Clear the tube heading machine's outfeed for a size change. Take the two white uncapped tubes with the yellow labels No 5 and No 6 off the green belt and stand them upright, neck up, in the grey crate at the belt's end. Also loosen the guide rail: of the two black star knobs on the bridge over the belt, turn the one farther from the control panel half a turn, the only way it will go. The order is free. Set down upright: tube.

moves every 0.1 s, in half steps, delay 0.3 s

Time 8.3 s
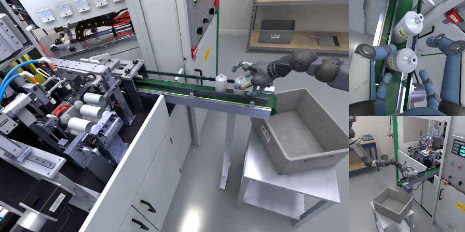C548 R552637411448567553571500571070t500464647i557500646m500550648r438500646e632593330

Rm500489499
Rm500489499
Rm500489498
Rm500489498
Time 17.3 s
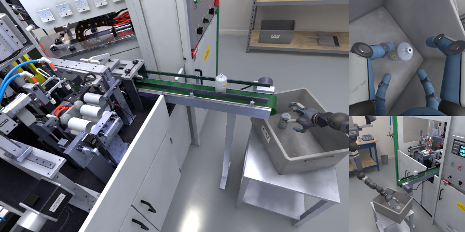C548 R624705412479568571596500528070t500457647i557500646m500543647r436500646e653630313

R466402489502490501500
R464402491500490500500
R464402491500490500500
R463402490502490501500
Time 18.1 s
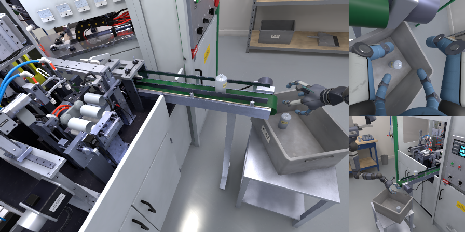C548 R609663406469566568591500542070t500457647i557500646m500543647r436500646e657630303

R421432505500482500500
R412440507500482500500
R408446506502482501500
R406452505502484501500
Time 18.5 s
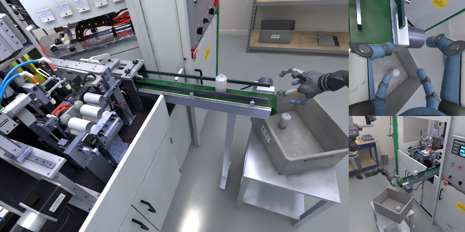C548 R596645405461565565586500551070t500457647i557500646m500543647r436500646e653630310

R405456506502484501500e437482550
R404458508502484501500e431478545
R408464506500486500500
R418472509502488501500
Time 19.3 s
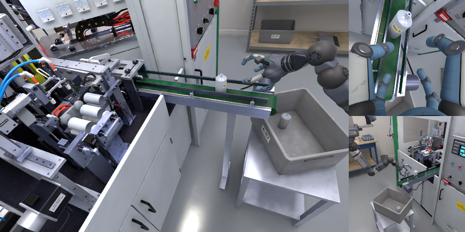C548 R557627409447564556572499569070t500457647i557500646m500543647r436500646e630623331

R462490501500494500500
R469492502
hold
R494498498
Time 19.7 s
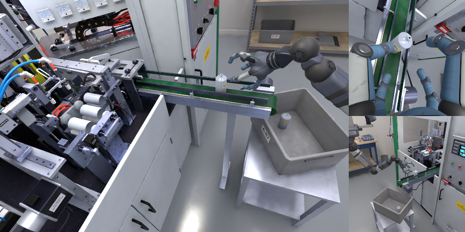C548 R546624410444563553569500573070t500457647i557500646m500543647r436500646e623619336

hold
hold
R490516510
R479532522
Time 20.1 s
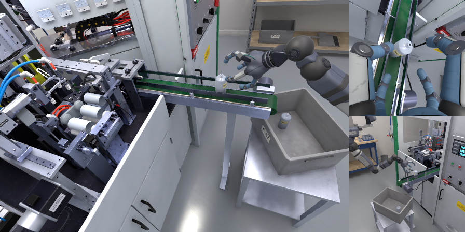C548 R543623410443563552568500574070t500457647i557500646m500543647r436500646e621618338

R471538528
R470540527
R472536524
R477532520
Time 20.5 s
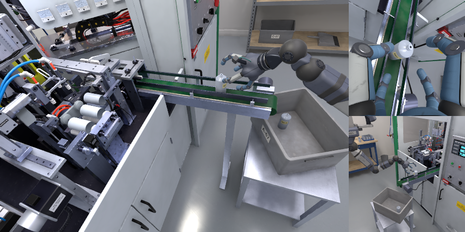C548 R540628413443564552568500574070t500457647i557500646m500543647r436500646e620617339

R484524515
R489516512
R495508506
hold
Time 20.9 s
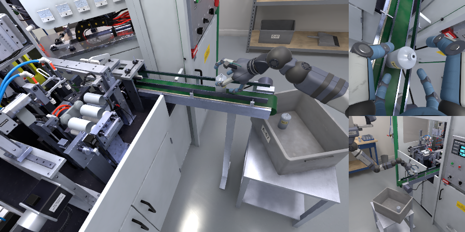C548 R534635418443564552568500574070t500457647i557500646m500543647r436500646e617614341

hold
hold
Rt500511500m500489500
Rt500512500m500493502
Rm500493502
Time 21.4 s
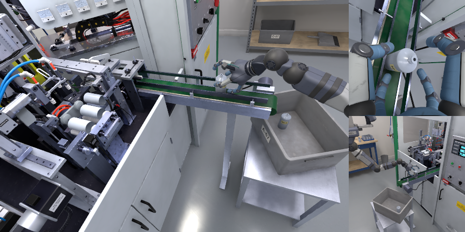C548 R533637419443563553568500574070t500457647i557500646m500543647r436500646e616613342

Rm500492501
Rm500490499
Rm500489499
Rm500489498
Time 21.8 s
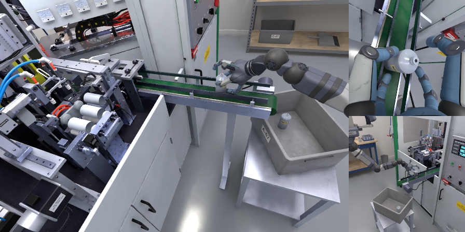C548 R533637419443563552568500574051t500468647i557500646m500535649r436500646e616613342

Rm500489498
Rt500503499m500488497
Rt500506498m500487496
Rt500508497m499486495
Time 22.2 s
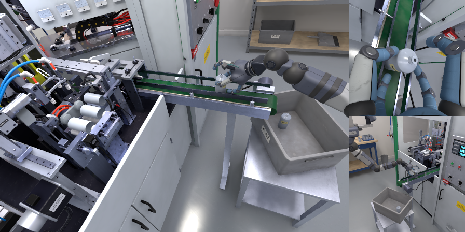C548 R533637419443563552568500574044t500467647i557500646m500526648r436500646e616613342

Rt500511496m499485493
R500498500t500513495m500485493
R500482500
R501464498
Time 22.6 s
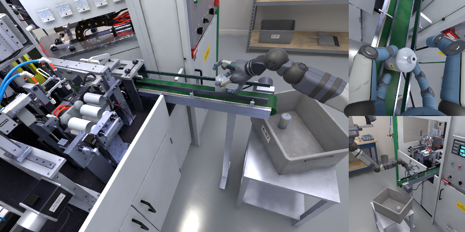C548 R533637419443563552568500574042t500466647i557500646m500523648r436500646e616613342

R510452493
R528452483
R554466468500502500500
R574482455500504500500
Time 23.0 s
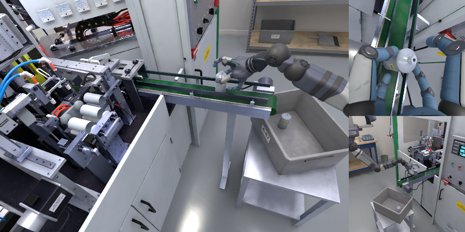C548 R533632419443563553568500574040t500467646i557500646m500523648r436500646e616613343

R585492447500504500500
R585494447500504500500
R584494448500504500500
R582494451500506500500
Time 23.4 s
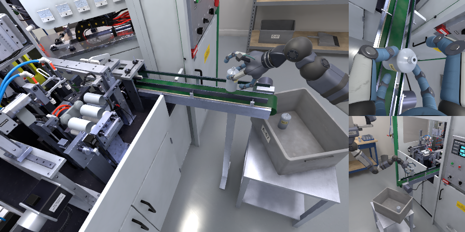C548 R546625411444563554569500572040t500467646i557500646m500523648r436500646e621618339

R575496457498506499500
R567496461498506499500
R556496465
R552500471500504500500
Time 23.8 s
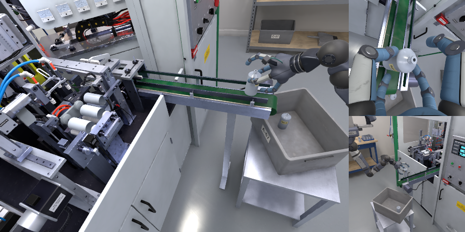C548 R564623400445563556571500570040t500467646i557500646m500523648r436500646e633625329

R542502477500504500500
R535504484
R519504492500502497500
hold
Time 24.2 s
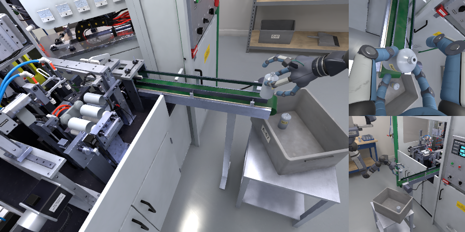C548 R576623393447563557573500568040t500467646i557500646m500523648r436500646e641629322

R502500501500502500500
R500500500
hold
R501500498
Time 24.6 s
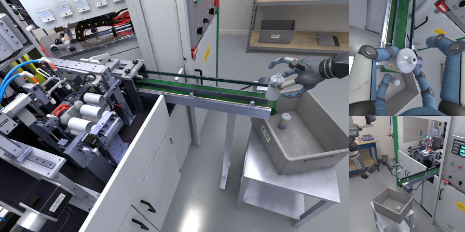C548 R579623391448563558574499567040t500467646i557500646m500523648r436500646e644629319

R515504494
R531512488500504500500
R545526486500508500500
R556540489500510500500
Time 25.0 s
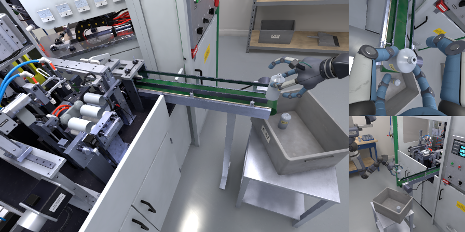C548 R580623391448563558575500567040t500467646i557500646m500523648r436500646e645629319

R559558495500512500500
R562574501500514500500
R561582506500516500500
R560584507500516500500
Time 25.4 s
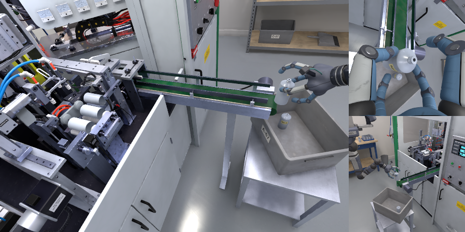C548 R590630389452563561578500562040t500467646i557500646m500523648r436500646e652631311

R561584509501516498500
R563584510501518498500
R562584511500518500500
R559586512502518501500
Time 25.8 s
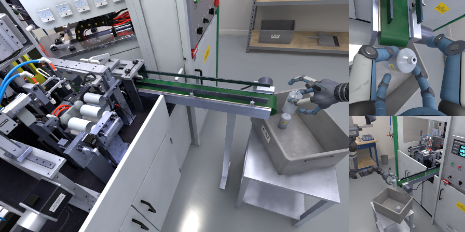C548 R603648390459563565585500553040t500467646i557500646m500523648r436500646e662630297

R553588510502516501500
R546590509501512498500
R525594516501504498500
R503598520500496500500
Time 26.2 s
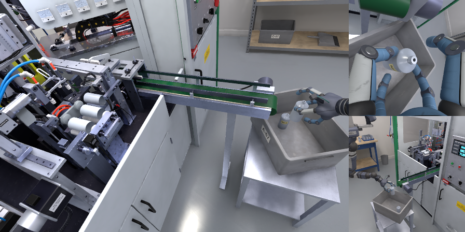C548 R616666392467563570591500542040t500467646i557500646m500523648r436500646e664628288

R480594523500486500500
R466588522498480499500
R460580520498478499500
R461572518500480500500
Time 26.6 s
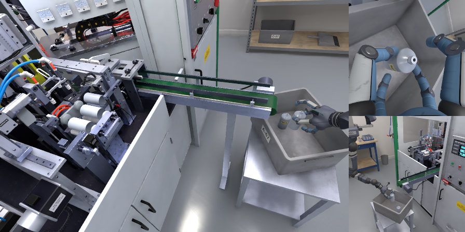C548 R619687396468563571591500541040t500467646i557500646m500523648r436500646e660629289

R472564514500484500500
R480556510498490499500
R490548503497494500500
R496540499
